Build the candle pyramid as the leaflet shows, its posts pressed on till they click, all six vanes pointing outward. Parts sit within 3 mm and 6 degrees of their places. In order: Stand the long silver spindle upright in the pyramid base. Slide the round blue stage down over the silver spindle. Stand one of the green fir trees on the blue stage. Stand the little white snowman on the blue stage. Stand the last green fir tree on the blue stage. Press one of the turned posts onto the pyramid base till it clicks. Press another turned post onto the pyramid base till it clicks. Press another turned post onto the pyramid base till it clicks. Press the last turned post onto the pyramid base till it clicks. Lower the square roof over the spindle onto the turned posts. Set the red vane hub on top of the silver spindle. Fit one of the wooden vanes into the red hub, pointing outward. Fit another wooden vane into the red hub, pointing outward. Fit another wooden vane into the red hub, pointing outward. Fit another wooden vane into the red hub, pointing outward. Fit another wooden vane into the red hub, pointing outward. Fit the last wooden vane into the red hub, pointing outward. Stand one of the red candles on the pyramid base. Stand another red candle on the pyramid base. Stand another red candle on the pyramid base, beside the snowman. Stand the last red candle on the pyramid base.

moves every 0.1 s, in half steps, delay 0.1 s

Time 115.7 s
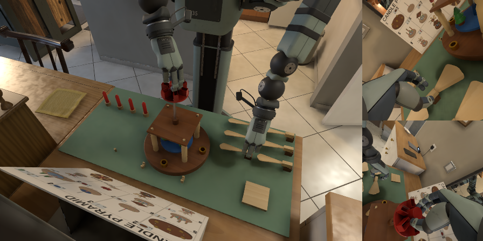C548 R491588361499600499532499405020t512518604i520551606m505550605r491536547e449529446 L548645350500600500537500593022t513478604i520443605m506443605r492466556e587538400

L496498503
R496500503
hold
hold
R498498504
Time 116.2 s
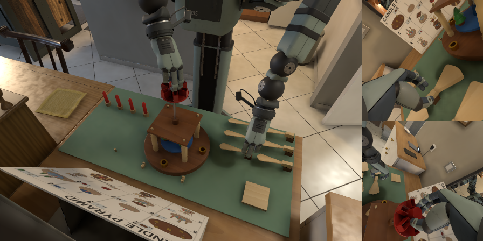C548 R491588361499600499532499405020t512518604i520551606m505550605r491536547e449529446 L547645350500600500537500593022t513478604i520443605m506443605r492466556e587538400

hold
L498498504
R496496503501502498500
R496494500
R496498500499502497500
R496502500499502497500
R496506503
R496508503
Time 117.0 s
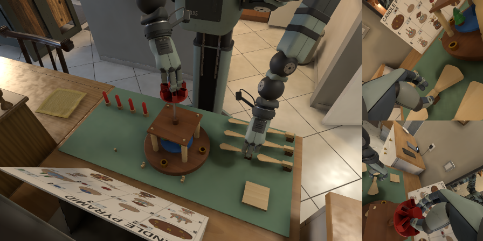C548 R490588360501600499530499405020t512518604i520551606m505550605r491536547e449530445 L547645350500600500537500593022t513478604i520443605m506443605r492466556e587538400

R498510504
R498510504
R500510504e498514492
R500508504
R498510504
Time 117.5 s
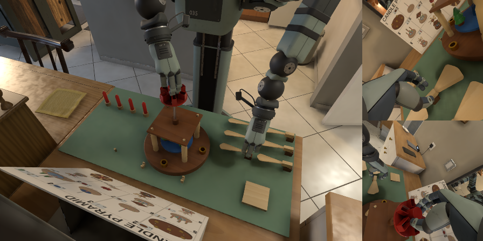C548 R490592361501600499530499405020t512518604i520551606m505550605r491536547e447532444 L547645350500600500537500593022t513478604i520443605m506443605r492466556e587538400

R499510502
R499508502
R498508504
R500508504
R498506504
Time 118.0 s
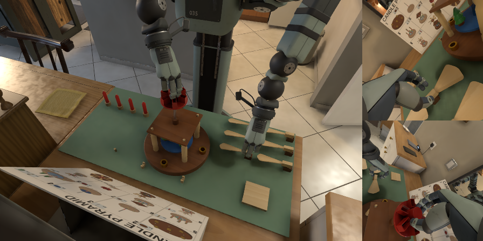C548 R490594361501600499530499405020t512518604i520551606m505550605r491536547e447533444 L547645350500600500537500593022t513478604i520443605m506443605r492466556e587538400

hold
hold
hold
R498500504t501511498i499494498m500496498 L499508502498498499500
Rt501504499i499498499m500498499 L499518502t500499500i500501500m500502500
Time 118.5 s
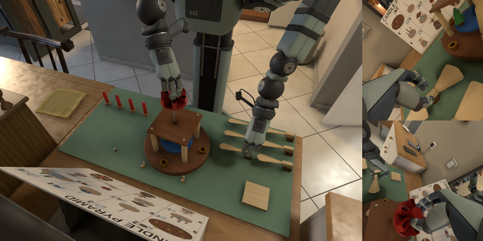C548 R490595361501600499530499405020t512518604i520551606m505550605r491536547e447533444 L547646350500600500537500593022t513478604i520443605m506443605r492466556e586538399

Rt500499500i500501500m500501500 L498520504t500496500i500504500m500505500
L498516504
Rt500499500i500501500m500501500 Lt500496500i500504500m500505500
Ri500501500m500502500 Lt500496500i500504500m500505500
Rt500498500i500503500m500504500 L499498502500498500500t500496500i500504500m500505500
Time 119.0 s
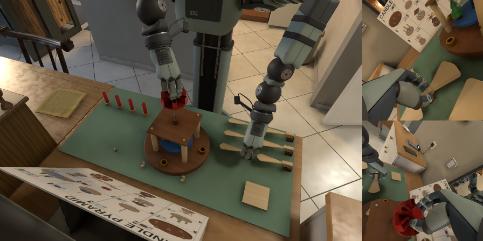C548 R490595361501600499530499405023t512516604i520553606m505551605r491536547e447533444 L547649350500600499537500593012t513473604i520448605m506449605r492466556e585541398

Rt500494500i500508500m500510500r500499502 Lt500496500i500505500m500505500
Rt500491500i500512500m500516500r500499504 Lt500501500i500505500m500500499
Ri500509500m500515500r500498505 Lt500498499i500501500m500502499
Rt501494500i500504500m500512500r500499505 Lt500493498i500501499m499504498r500500499
Rr500499505 Lt501488496i499502498m499505498r500500497
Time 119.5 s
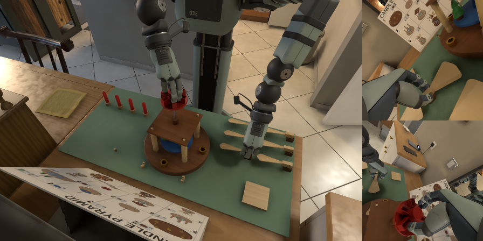C548 R490595361501600499530499405046t512508604i520565606m505568605r491534552e447533444 L547649350500600500536500593009t513473605i520451605m506451605r492466556e585541398

R499496502t500504500m500502500 L501494503t501486496i499504498m499506498
R498474504t500510499i499497499m500496500 L501474503t501488496i499505498
R490454510t500514499i499494499m500493500r500501498 L498450504r500500498
R458458536500502500500t501514498i499494499m500493499r500500497 L495426504t501489497m500507497r500500498
R422476560500504500500t500499500i500501500m500500501r500500501 L489408503r500500498
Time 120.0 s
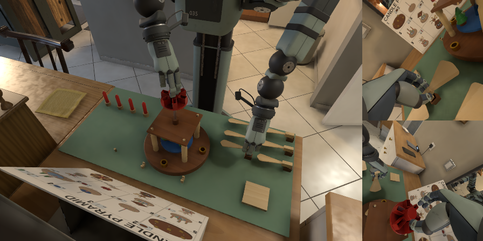C548 R487588363500600499530499404030t513519604i519560605m505564605r491534553e444529448 L547640350500600500536500593008t513471604i520451605m505451606r492466552e587534402

R401488569500504500500t500496501m500499501 L475398500500502500500e502444538
R399494570t499496502i501503501m500498501e416502564 L462392498r500500498e495446538
R402498568502502501500t500499501e423510567 L462392495
R401498569502504501500t500501500i500499500e429512573 L462390495502500501500
R403496570502504501500m500499500 L462390495502502501500r500499498
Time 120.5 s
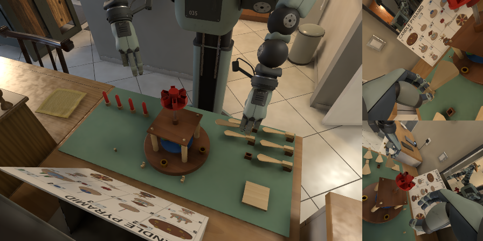C548 R459586382500600499526499403033t513517605i520562606m505562605r491534556e422529468 L538611349500600500537500593008t513471604i520451605m506452606r492466550e585518414

R406496570t500501500m500499500 L461388497
R413496564502502501500i500499500 L461390497500502500500
R423496554502504501500 L460390494
R445498539 L460392494501502503500r500499499
R466498525 L456396497
